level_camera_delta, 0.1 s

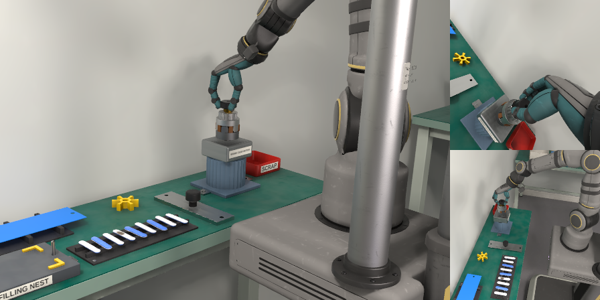R 11 280 1305, 1 100 0, -83 1 56, 22, tips 18 23 104, 17 56 104, 3 60 105. Base. Camera 1264, 1 28 96, 100 -3 0

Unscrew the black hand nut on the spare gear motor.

R500499502500436502484t496525490i500489496m501492498 B500500500
